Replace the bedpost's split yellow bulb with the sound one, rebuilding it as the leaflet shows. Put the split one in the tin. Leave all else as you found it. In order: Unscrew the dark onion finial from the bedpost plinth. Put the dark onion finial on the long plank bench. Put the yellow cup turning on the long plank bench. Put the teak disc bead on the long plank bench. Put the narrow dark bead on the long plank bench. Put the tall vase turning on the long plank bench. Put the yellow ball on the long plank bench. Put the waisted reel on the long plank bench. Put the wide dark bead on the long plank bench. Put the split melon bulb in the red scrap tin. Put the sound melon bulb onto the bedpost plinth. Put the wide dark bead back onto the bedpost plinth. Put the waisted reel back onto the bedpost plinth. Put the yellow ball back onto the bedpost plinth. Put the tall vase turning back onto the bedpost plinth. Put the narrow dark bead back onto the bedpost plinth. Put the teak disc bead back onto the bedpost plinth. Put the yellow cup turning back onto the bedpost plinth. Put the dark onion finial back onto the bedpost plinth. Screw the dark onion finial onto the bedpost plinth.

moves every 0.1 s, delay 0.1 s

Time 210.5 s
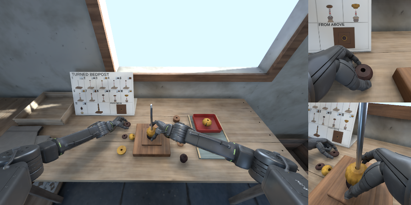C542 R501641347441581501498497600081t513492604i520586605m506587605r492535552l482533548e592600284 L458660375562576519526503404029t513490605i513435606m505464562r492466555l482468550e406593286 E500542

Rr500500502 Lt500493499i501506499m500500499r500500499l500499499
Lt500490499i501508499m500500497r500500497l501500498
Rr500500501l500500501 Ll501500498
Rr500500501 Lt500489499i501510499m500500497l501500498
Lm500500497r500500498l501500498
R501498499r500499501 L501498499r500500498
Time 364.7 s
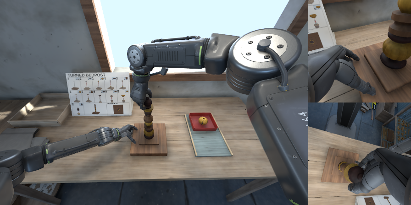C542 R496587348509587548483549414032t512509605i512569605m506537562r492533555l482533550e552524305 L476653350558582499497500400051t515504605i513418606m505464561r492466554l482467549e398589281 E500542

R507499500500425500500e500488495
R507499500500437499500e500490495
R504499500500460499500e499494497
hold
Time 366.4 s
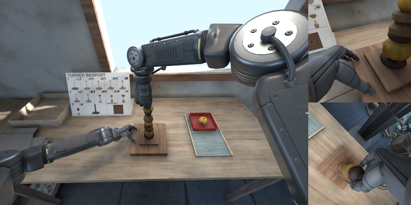C542 R496587348513587547478549416021t511515604i513560605m506537559r492534552l483533547e549520303 L476653350558582498497500400051t514504605i513418606m505464561r492466554l482467549e398589281 E500542

R495500502500575501500r500500498l500500498e500510505
R496500503500575501500t503517497i502484496m500500497r500500498l500500498e502508504
R497499504500575501500e503506503
R499499505500575501500m500500498r500500498l500501498e505505503
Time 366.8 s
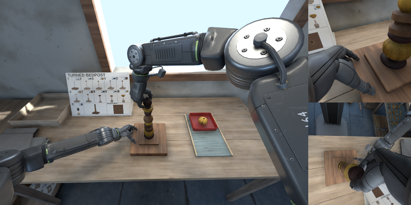C542 R496587348544587522422549461021t512515604i512560605m506537555r492534550l482533545e549522304 L476653350558582498497500400051t514504605i513418606m505464561r492466554l482467549e398589281 E500542

R500500506500576501500m500500498r500501498e506503502
R501500506501576501500e507501501
R503500506501576500500e507501501
R504500505501575500500e507499500
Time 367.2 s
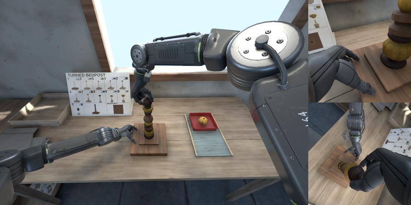C542 R496587349547587486417549525021t512515604i513560605m506537554r492534548l482534544e551523305 L476653350558582498497500400051t514504605i513418606m505464561r492466554l482467549e398589281 E500542

R505500504500575501500m500501499r500501499l500501499e507496499
R506500503500575501500e505492497
R507500502501576501500e504492497
R508500501501576500500e502491495
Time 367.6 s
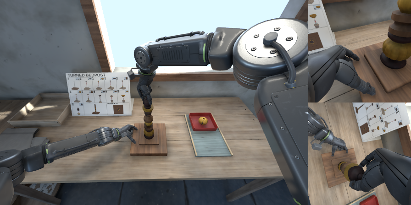C542 R496587350520587455464549579021t512515604i513560605m506538553r492535547l482535543e553520304 L476653350558582498497500400051t514504605i513418606m505464561r492466554l482467549e398589281 E500542

R508500500501576500500e502492496
R508500498500575500500e498490494
R508500497500575500500e493488493
R507500496500575500500e494491495
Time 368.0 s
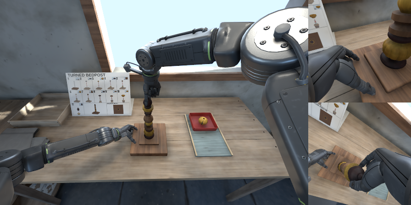C542 R497587350479587456537549579021t513515604i513560605m506538553r492535547l482535543e553517301 L476653350558582498497500400051t515504605i513418606m505464561r492466554l482467549e398589281 E500542

R506500494500575499500e492493496
R505500494500576499500e489493495
R503500493500576499500e485492494
R502499493500572499500e489497497
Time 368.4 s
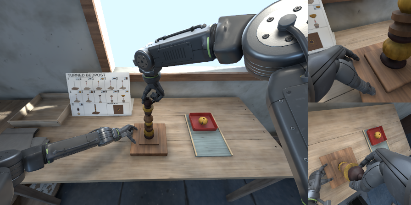C542 R497587349452587492586549514021t513515605i513560605m506538553r492535547l482535543e550513300 L476653350558582498497500400051t515504605i513418606m505464561r492466554l482467549e398589281 E500542

R502499494500551500500e494501500
R502500496500528500500e498504502
R502500498
hold
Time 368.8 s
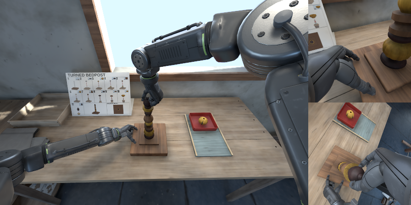C542 R497587349453587513584549476021t512515605i513559605m506538553r492535547l482535543e549513299 L476653350558582498497500400051t515504605i514418606m505464561r492466554l482467549e398589281 E500542

hold
hold
R501499499t502509499i501493499
R501499500500496500500t501500500i500499500
R501499501500477500500t500499500i500501500
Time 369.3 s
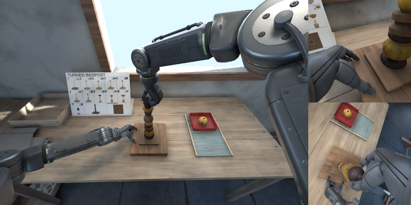C542 R497587349453587513584549478023t513513605i512561605m506538553r492535547l482535543e549513299 L476653350558582498497500400051t515504605i514418606m505464561r492466554l482467549e398589281 E500542

R501500503500454500500t500498500i500501500
R501500505500436500500i500502500e512510508
R500500506500428500500t499498500i500502500e512512508
R498500505500426500500t500495500i500507500m500499504r500499503l500500502e511514508
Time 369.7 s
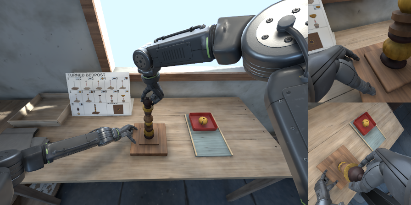C542 R497587349456587479579549537027t512511605i512563605m506538553r492535547l482535543e553516301 L476653350558582499497500400051t515504605i514418606m505464561r492466554l482467549e398589281 E500542

R497499504501425500500m500498506l500499502e511516509
R496499503501425500500t500498500m500498506r500498504l500498505e509518509
R496499502501425500500m500500505r500499505l500499502e507518509
R495500501500425500500t500501500m500500504l500500501e504520509
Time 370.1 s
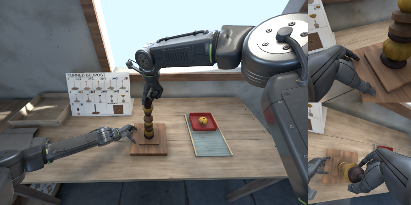C542 R496587350487587453524549584032t512508605i512569605m506536560r492533553l482533547e556521304 L476653350558582499497500400051t515504605i514418606m505464561r492466554l482467549e398589281 E500542

R495500499500425500500r500501503l501500503e502520509
R495500498500425500500r500500501e500521509
R495499497500425501500r500500501l501499502e499521508
R496499496500425501500l500500501e495514505
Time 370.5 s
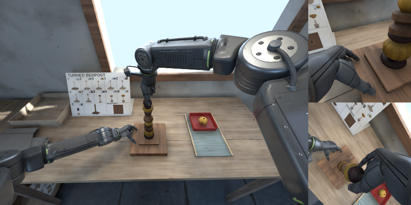C542 R496587350522587457460549578031t512509605i512569605m506536562r492533555l483533549e557528307 L476653350558582499497500400051t515504605i513418606m505464561r492466554l482467549e398589281 E500542

R497500494500425501500e493509503
R497500493500425500500e491505501
R498500493500424500500e490502500
R500499493500424500500e490498499
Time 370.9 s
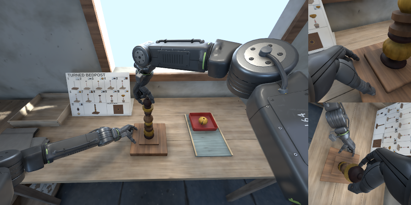C542 R495587349547587488415549521031t512509605i512569605m506536562r492533555l482533550e554530307 L476653350558582499497500400051t515504605i513418606m505464561r492466554l482467549e398589281 E500542

R502499493500425500500e491495498
R503499493500425500500e493494497
R504500493500425500500e494493497
R505500494500425500500e495491496
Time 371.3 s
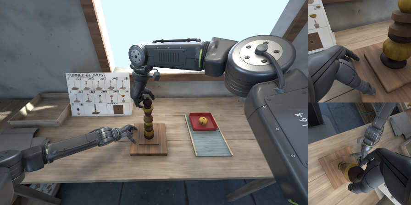C542 R496587348537587533435549442031t512509605i512569605m506536562r492533555l482533550e552527307 L476653350558582499497500400051t515504605i513418606m505464561r492466554l482467549e398589281 E500542

R506500495499425500500e497491496
R507500497499425500500e498491496
R507499498499424500500e499491496
R508499499500424500500e500488495
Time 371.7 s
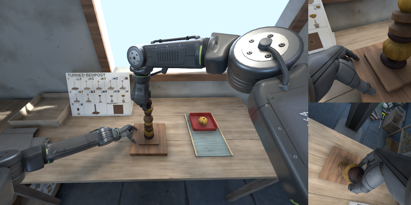C542 R496587348499587549501549413031t512509605i512569605m506536562r492533555l482533550e552524305 L476653350558582499497500400051t515504605i513418606m505464561r492466554l482467549e398589281 E500542

R507499500500428500500e500488494
R506500500500449500500e500491496
R503500500500472500500
hold
